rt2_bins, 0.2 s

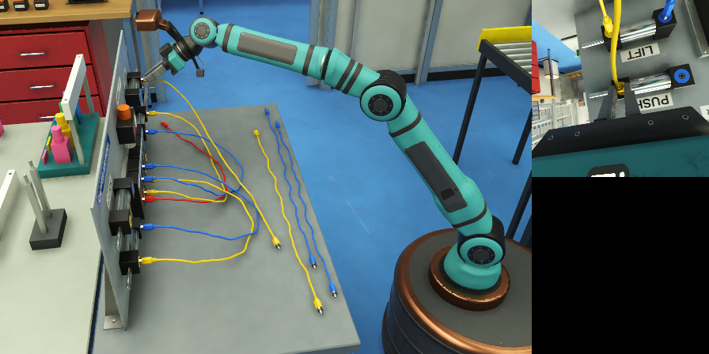R 1134 -128 1095, 79 22 -57, -27 96 0, 14. Camera 617 1255 1803, 9 -79 -61, -99 -11 0

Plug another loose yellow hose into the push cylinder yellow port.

0 127 128 129 128 127 127 186
